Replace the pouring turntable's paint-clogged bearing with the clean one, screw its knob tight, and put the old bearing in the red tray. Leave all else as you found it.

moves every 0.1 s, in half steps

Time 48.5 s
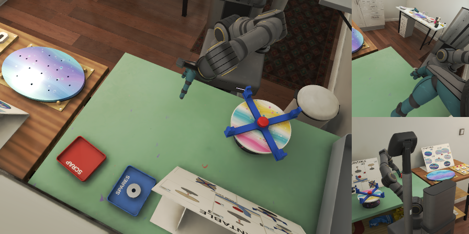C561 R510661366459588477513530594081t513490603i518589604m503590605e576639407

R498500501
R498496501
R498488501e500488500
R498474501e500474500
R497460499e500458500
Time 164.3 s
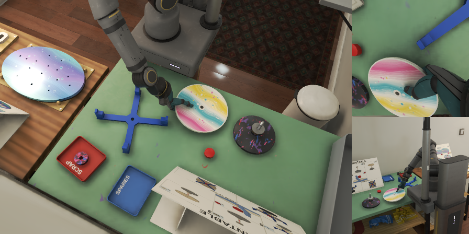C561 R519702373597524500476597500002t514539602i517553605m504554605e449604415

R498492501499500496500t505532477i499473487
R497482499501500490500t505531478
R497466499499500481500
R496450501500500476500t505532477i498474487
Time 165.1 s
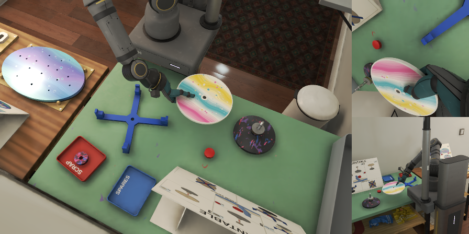C561 R519683372600504499496600500002t514538603i518552605m504553605e444603425

R552438470500500486500e505502489
R576456456501500487500
R598474449
R606482443500500493500
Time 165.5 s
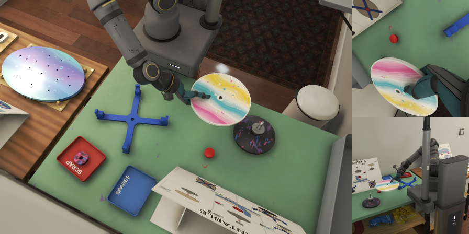C561 R532676365600498500502600500002t514538603i518552605m504553605e446603420

R611486443500502493500
R611486443500502493500
R606490446500502493500
R596494450
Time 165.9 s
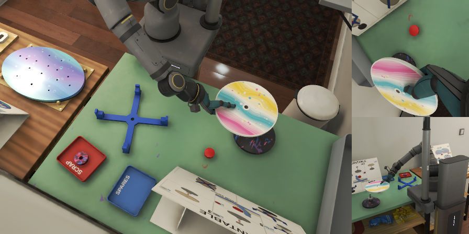C561 R551674355600494500506600500002t514538603i518552605m504553605e455607406

R582500457
R568504464
R550504474
R534504482
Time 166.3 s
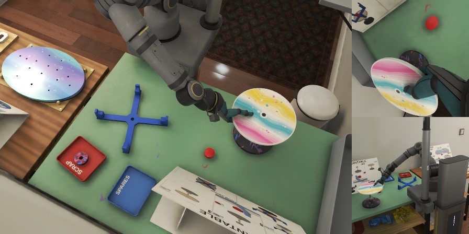C561 R563674349600494500506600500002t514538603i518552605m504553605e464610397

hold
R505500497
R500498500
R498498501499500498500
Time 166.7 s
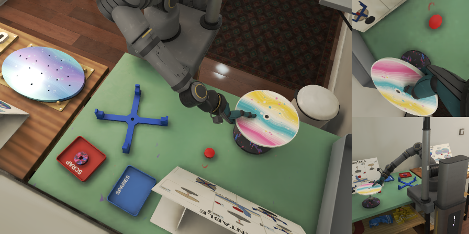C561 R565675348600494499506600500002t514538603i518552605m504553605e466611396

hold
hold
R499502503500500500500
R502506503499500503500
